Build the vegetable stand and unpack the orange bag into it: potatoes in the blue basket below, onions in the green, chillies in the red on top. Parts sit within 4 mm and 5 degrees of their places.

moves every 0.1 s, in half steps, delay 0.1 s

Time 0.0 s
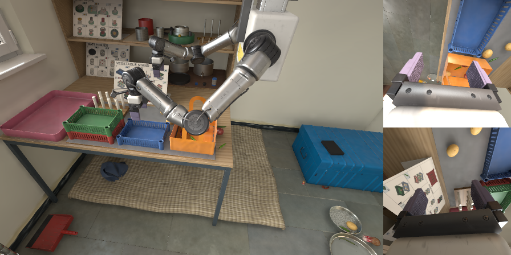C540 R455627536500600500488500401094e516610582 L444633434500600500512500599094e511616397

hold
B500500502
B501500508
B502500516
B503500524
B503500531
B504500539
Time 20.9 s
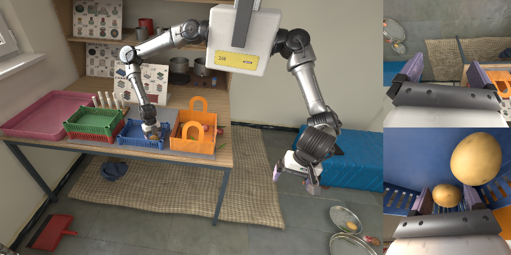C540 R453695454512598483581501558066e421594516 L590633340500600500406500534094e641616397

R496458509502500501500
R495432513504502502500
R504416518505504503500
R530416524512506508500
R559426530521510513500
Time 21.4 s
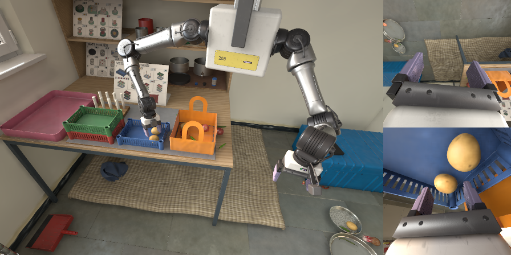C540 R453679457509599486582501557066e418584521 L590633340500600500406500534094e641616397

R583440531526512515500
R591450532529514517500
R596466537531514518500
R599484539533516519500
R602502538534516517500
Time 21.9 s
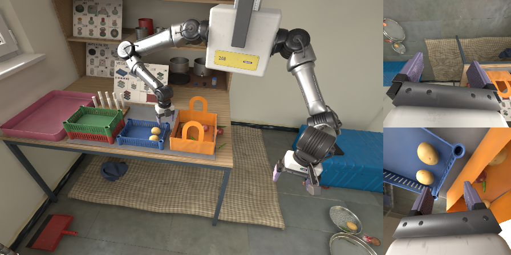C540 R475666466495599510588500547066e422596512 L590633340500600500406500534094e641616397

R602516538533514514500e556602430
R594526536529512513500e560592438
R582530532524510510500
R565528526517508506500
R546522519509504504500
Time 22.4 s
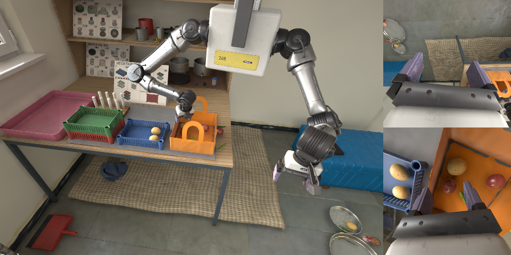C540 R499671475486593535593500537066e436618499 L590633340500600500406500534094e641616397

R524512510504502502500
hold
R500500500
hold
R499502502500500500506
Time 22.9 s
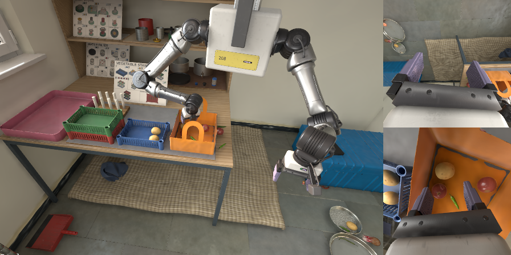C540 R503674477485591538594500535066e439621499 L590633340500600500406500534094e641616397

R489514508
R478530516
R478554527501500498500
R484572532
R488576532
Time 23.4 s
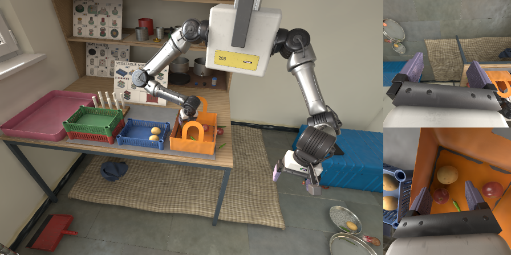C540 R499684482486591538594500535072e438620504 L590633340500600500406500534094e641616397

R490566529
R492550521
R495536515
R498518508
R499506502
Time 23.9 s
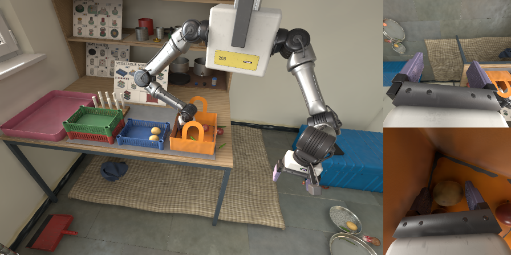C540 R498696487486591538594500535072e439622508 L590633340500600500406500534094e641616397

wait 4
R500500500500500500490
R500500500500500500490
R500500500500500500490
hold
R500500500500500500490
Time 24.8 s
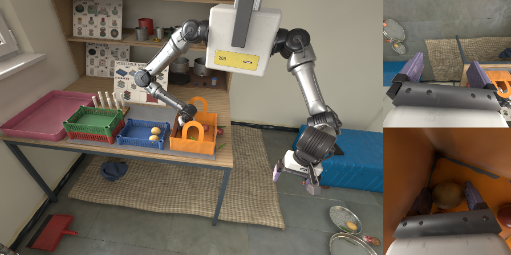C540 R497696487486591538594500535062e439622508 L590633340500600500406500534094e641616397

R500500500500500500485
hold
hold
hold
hold
R504478493
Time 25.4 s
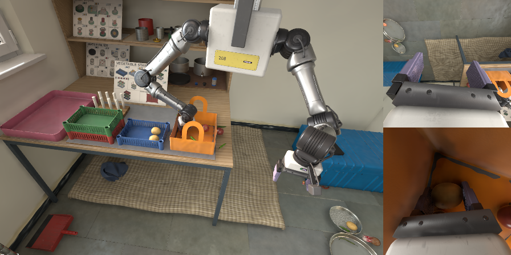C540 R497696487486591538594500535058e439622508 L590633340500600500406500534094e641616397

R507454481
R505426469500502500500
R498408463502504501500
R476404463502508501500e467462481
R451412469500512500500
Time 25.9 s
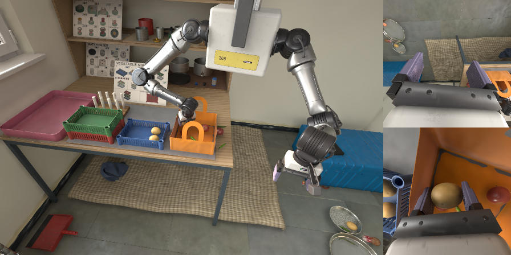C540 R497677480487591539595500532058e435617504 L590633340500600500406500534094e641616397

R420436473500516500500
R401462479502518501500
R390486483502518501500
R387500484499518502500
R386512485499520502500
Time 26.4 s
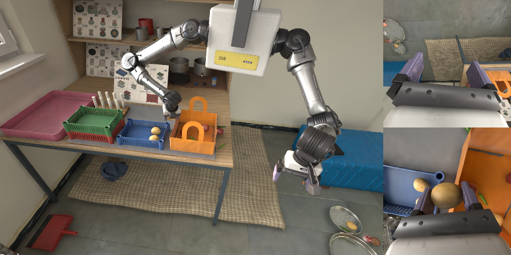C540 R472668474493591541599500517058e423598511 L590633340500600500406500534094e641616397

R387518488500520500500
R389522489500518500500
R389524489499518502500
R391528490499518502500
R394534493500516500500
